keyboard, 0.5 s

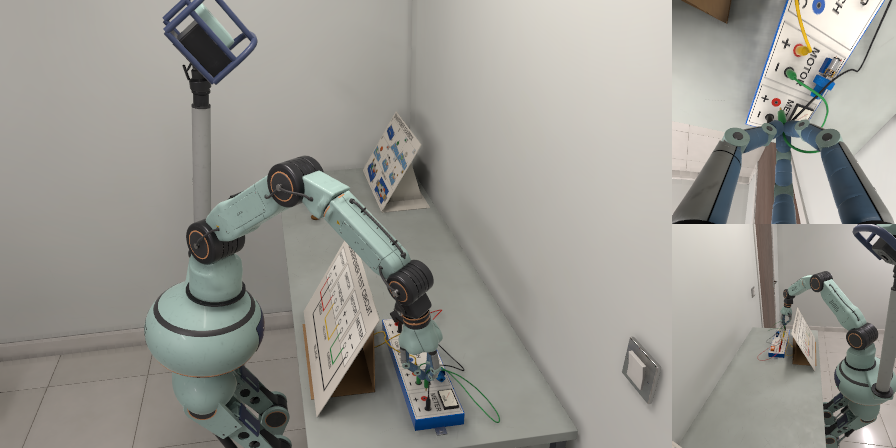R 165 942 1043, 17 99 1, 99 -17 2, 0, tips 0 -9 147, 7 4 147, -7 3 147. Base. Camera 1054, -2 47 88, 100 4 0

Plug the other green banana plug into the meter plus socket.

> x1 thumb 0 1 0 index -2 -1 -1 middle 2 -1 -1
